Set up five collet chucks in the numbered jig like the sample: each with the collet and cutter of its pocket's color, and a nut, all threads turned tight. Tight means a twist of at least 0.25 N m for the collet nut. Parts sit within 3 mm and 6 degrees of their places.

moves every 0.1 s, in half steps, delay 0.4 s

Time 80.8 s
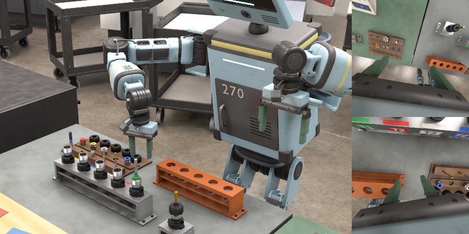C523 R468724685501600500408501539053e443650753 L568655581499600500425500566110e638625603

R483538595500480500500
R485538583500482500500
R488532559500488500500
R492526535500492500500
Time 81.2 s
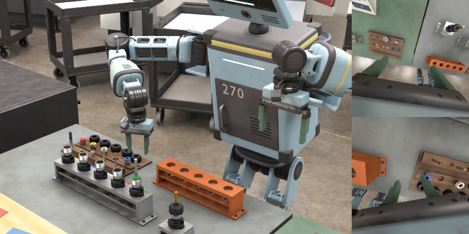C523 R463731706500600500403500523053e443652774 L568654581499600499425500566110e638625603

R497514516
hold
R500500500
hold
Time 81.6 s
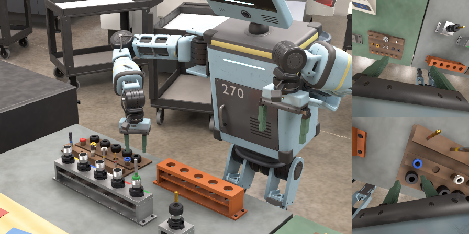C523 R460739722500600499401500512053e447655791 L568655581499600499425500566110e638625603

hold
R500510500
R500522500502500502500
R500528500
R500528500
R500526500
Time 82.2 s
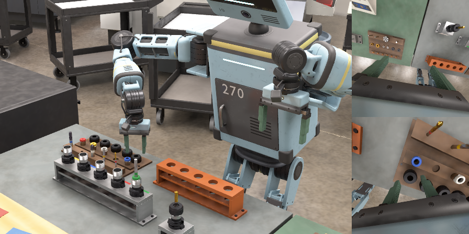C523 R460740723500600499401500511053e448655793 L568655581500600499425500566110e638625603

R500522500
R500514500
R500504500
hold
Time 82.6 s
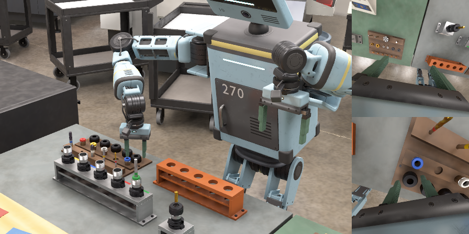C523 R460746723499600500401499511053e447657791 L568655580500600499425500566110e638625603

R500498500500502500460
R500500500500502500460
R500500500500500500460
R500500500500500500490
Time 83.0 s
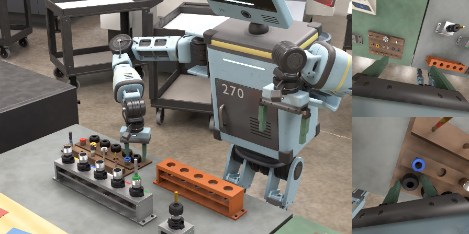C523 R460749723499600500401499511053e446658790 L568655581500600499425500566110e638625603

R500498500500500500490
R500482500500500500490
R499460496500498500500
R501434484500494500500
R503416470500488500500e495470491
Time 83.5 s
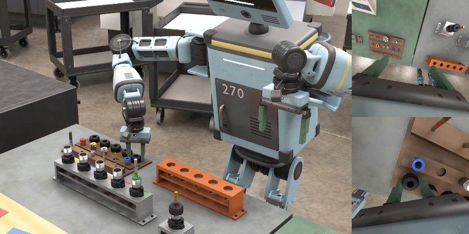C523 R460749723499600500401499511041e447658790 L568655581500600499425500566110e638625603

R503416446500478500500
R503428425502468500500
R505442414502462498500
R506452410500460498500
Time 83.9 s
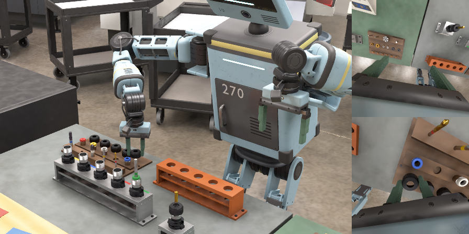C523 R460741722499600500400499509041e447656791 L568655581500600499425500566110e638625603

R506456410500462500500
R506456410500462500500
R506456408498462500500e501472413
R506456410498462498500
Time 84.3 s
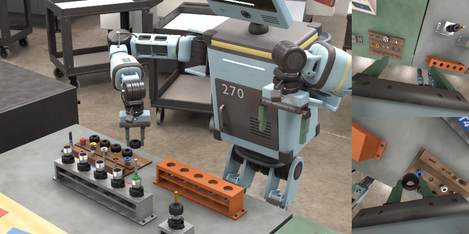C523 R461725708499600501401499488041e443650779 L568655580500600499425500566110e638625603

R506454410500462500500
R506456410500462500500
R506456410500462500500
R506456410498462500500
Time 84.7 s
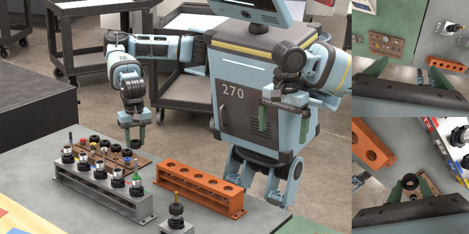C523 R463715688500600501408500460041e442645760 L568655581500600499425500566110e638625603

R506456410498462500500
R505456412500462500500e534482421
R506458410500462500500e541482418
R508462410498462500500e544488420
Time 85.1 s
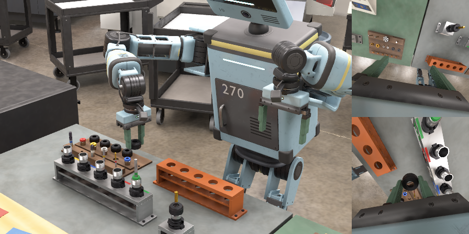C523 R464705669501600501424501435041e445641742 L568655580500600499425500566110e638625603

R507472416498464500500
R505484426498468500500
R503506450500478500500
R501522472500488500500
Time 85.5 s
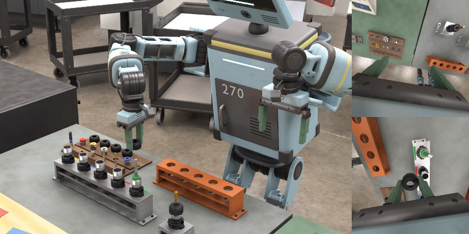C523 R465696649501600501445501416041e453638724 L568655581500600499425500566110e638625603

R500518490
hold
hold
hold
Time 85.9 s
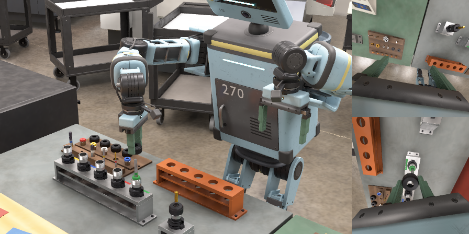C523 R467693634502600501466502406041e462639710 L568655580500600499425500566110e638625603

hold
R500516500498500502500
R500532500
R500546500
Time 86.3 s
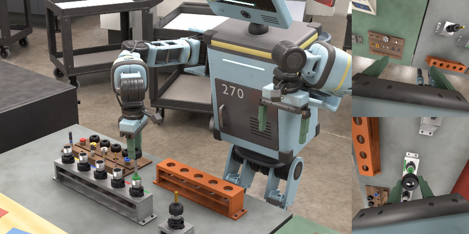C523 R467695633502600501467501405041e463640709 L568655581500600499425500566110e638625603

R498550500
R500552500e500520498
R500550500
R500544500
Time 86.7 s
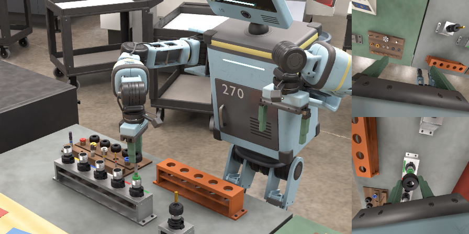C523 R467700632501600500467500405041e462642709 L568655581500600500425500566110e638625603

R500538502
R500528500 L500500500
R500520500500506502500
R502512500500532502500
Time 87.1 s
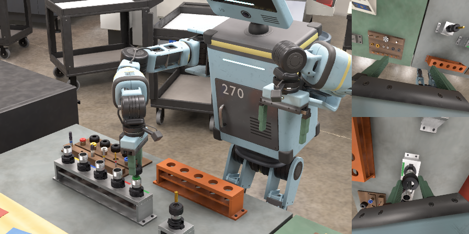C523 R467711632501600500467500406041e462647709 L568655581499600499425500566110e638625604

R500504500500560500500
R500504500500576498500e500496498
R500504500500580500500
R500504500500578500500
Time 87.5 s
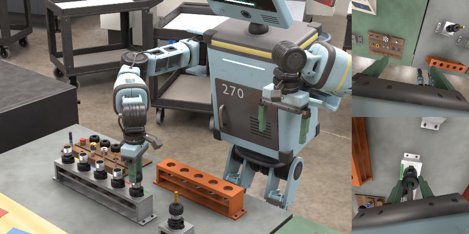C523 R467716632500600500463500407041e463650708 L568655581500600499425500566110e638625603

R498504500500572498500
R498504500500548500500
hold
hold
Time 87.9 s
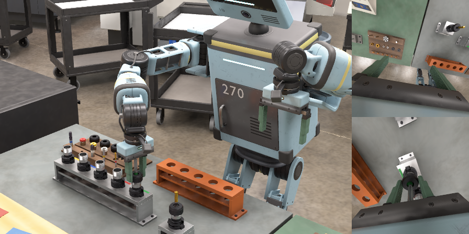C523 R467716632500600499420500440041e463650708 L568655581500600500425500566110e638625603

hold
R498504500500500498510
hold
R500504500500500500500
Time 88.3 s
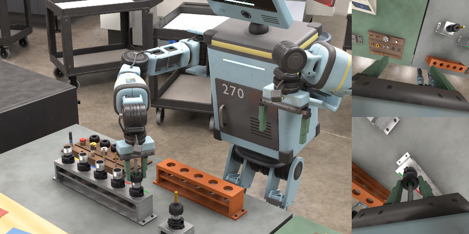C523 R467716632500600500407500464041e463650708 L568655581500600499425500566110e638625603

hold
R498502500
R490506496
R493508484
R502504468
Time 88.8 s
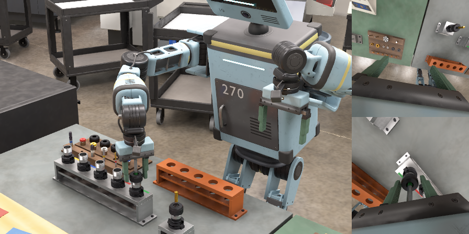C523 R467717632501600500407501464051e463650708 L568655580500600500425500566110e638626603

R499502457
R483500456
R465500466
R455500480
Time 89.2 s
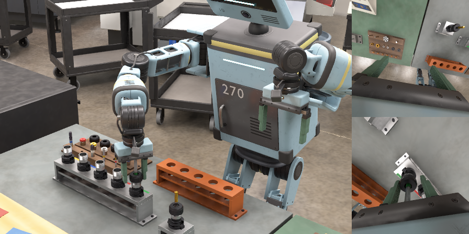C523 R466718631501600500407501464052e464651707 L568655581499600499425500566110e638625603

R456500496
R461500513
R464502530e467490527
R472502542e452484542
